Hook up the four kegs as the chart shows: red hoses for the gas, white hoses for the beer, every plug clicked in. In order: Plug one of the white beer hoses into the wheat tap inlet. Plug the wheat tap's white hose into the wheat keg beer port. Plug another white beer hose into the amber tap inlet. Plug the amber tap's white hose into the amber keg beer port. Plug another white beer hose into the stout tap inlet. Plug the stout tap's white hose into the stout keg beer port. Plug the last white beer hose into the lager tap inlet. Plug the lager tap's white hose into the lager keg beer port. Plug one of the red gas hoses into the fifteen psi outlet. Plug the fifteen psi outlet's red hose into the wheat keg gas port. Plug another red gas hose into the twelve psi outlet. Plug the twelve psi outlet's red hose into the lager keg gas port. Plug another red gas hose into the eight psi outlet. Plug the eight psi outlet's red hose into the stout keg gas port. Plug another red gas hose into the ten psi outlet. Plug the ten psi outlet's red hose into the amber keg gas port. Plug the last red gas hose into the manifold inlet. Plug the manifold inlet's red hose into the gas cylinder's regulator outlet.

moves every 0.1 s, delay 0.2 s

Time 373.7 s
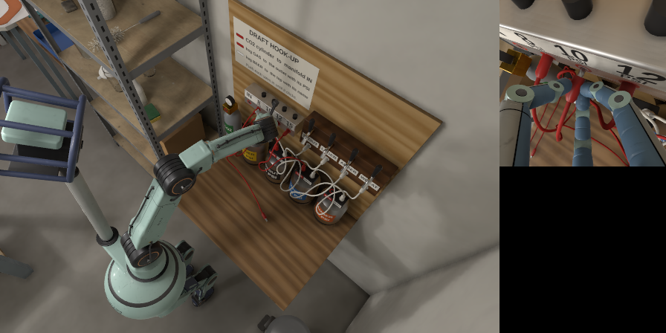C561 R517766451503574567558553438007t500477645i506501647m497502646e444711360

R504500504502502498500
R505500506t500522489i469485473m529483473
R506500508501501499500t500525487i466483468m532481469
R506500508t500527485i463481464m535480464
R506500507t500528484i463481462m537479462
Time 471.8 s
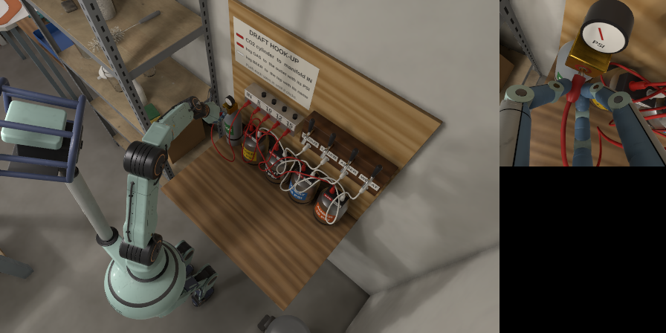C561 R469788478543577546570504428006t500477645i505501647m496502646e421707370

R507501507
R507501508
R507501509
R507502509
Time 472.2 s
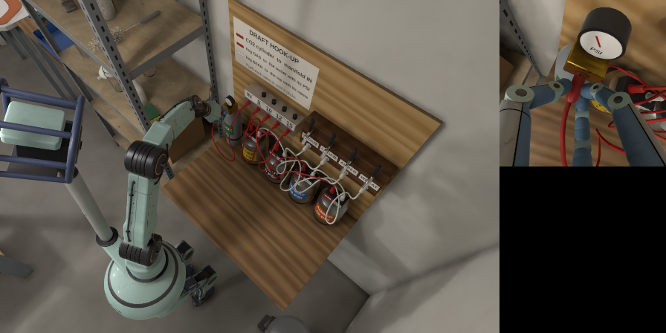C561 R470787479543578546570504428006t500477645i505501647m495502646e421708372

R505501506
R506502506
hold
hold
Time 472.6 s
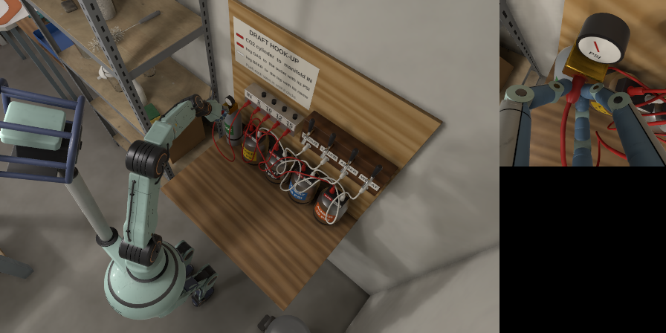C561 R471787480543578546570504429006t500477645i504502647m495502646e422708373

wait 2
R504502504
R502502502
R502502502
R502502502t500529484
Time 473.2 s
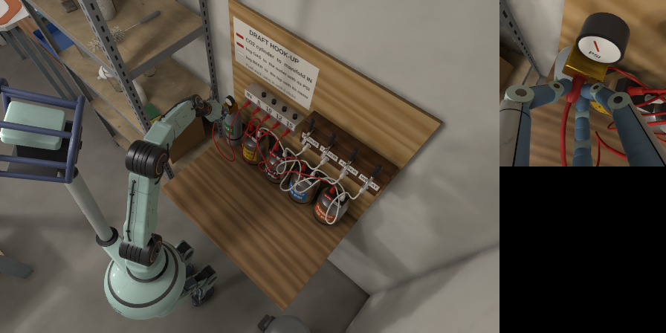C561 R471787480543577546570504429006t500477645i505502647m495502646e422708372

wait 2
R502502502500500500500t500492500i493497494m505498496
Rt500482500i504503500m496503501
Rt500483499
Rt500488500
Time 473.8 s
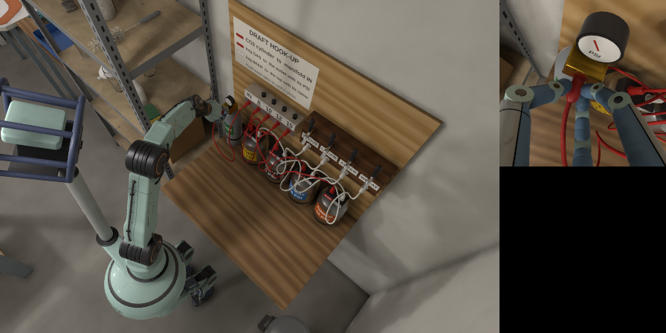C561 R471787480543577547570504428008t500476645i505502647m495502646e422708372

Rt500502501i502502500m499501500
Rt500507501i503502500
Rt500508501i503502501
Ri504502501
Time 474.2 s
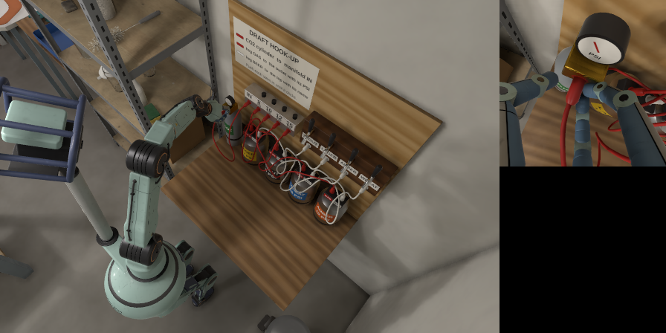C561 R471788480543577547570504428023t500460645i508505646m492505647e422708372

Ri504502502
Rt500501500i503500502
hold
Ri502498502
R500499500i501497501
R494492494
